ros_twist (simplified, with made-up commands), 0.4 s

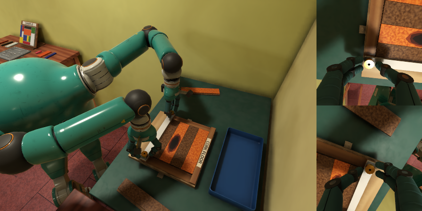R 360 282 40, -1 -2 -100, -54 -84 2, 27, tips 0 -23 145, 12 22 146, -12 22 147. L 234 474 39, 0 0 -100, 60 -80 0, 26, tips 0 22 146, 12 -21 147, -12 -21 146. Base. Camera 700 172 585, -66 34 -68, 49 87 -5

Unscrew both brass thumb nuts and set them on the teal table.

right_twist: {linear: {x: 0.002, y: -0.005, z: 0.004}, angular: {x: -0.01, y: -0.03, z: -2.21}}
right_gripper: {position: 0.028}
right_thumb: {thumb_x: 0.000, thumb_y: 0.000, thumb_z: 0.000}
right_index: {index_x: 0.000, index_y: 0.000, index_z: 0.000}
right_middle: {middle_x: 0.000, middle_y: 0.000, middle_z: 0.000}
left_twist: {linear: {x: -0.002, y: -0.003, z: 0.003}, angular: {x: 0.00, y: 0.00, z: -2.20}}
left_gripper: {position: 0.027}
left_thumb: {thumb_x: 0.000, thumb_y: 0.000, thumb_z: 0.000}
left_index: {index_x: 0.000, index_y: 0.000, index_z: 0.000}
left_middle: {middle_x: 0.000, middle_y: 0.000, middle_z: 0.000}
cmd_vel: {linear: {x: 0.000, y: 0.000}, angular: {z: 0.000}}
